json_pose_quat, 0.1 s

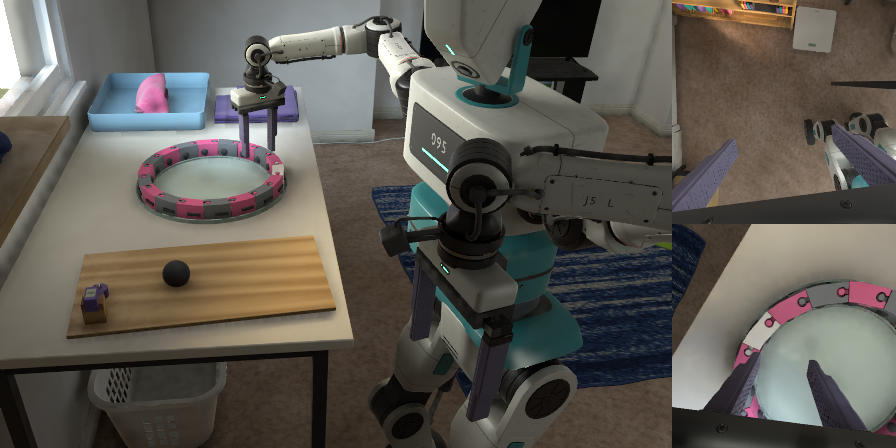R 280 -649 107, 1 -4 -100, 97 23 0, 64. L 319 353 276, 0 0 -100, 0 -100 0, 128. Base. Camera 663 816 821, -33 -78 -53, -93 36 3
{"right": {"position": [0.280, -0.649, 0.107], "rotation": [0.017, 0.620, 0.785, -0.013], "gripper": 0.064}, "left": {"position": [0.319, 0.353, 0.276], "rotation": [0.000, -1.000, 0.000, 0.000], "gripper": 0.128}, "base": [0.000, 0.000, 0.000]}

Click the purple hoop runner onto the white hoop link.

{"right": {"position": [0.319, -0.609, 0.108], "rotation": [0.030, 0.578, 0.816, -0.019]}}
